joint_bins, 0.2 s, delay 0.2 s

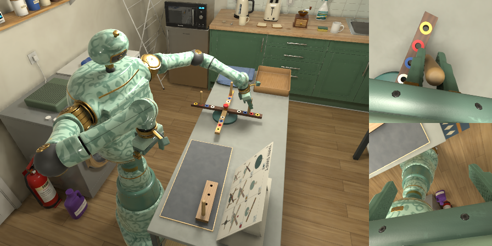R joints 119 48 -93 113 -110 123 -156, 370 -225 442, 0 0 -100, 0 -100 0, 110. L joints 63 72 -83 64 96 -52 34, 469 625 148, 36 18 -91, 41 -91 -2, 17. Torso joints 469. Base. Camera 809 -682 1127, -41 64 -65, 86 52 -3

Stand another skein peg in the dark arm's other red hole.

128 128 128 128 128 128 128 255 128 124 130 117 133 128 119 37 128 128 128 128
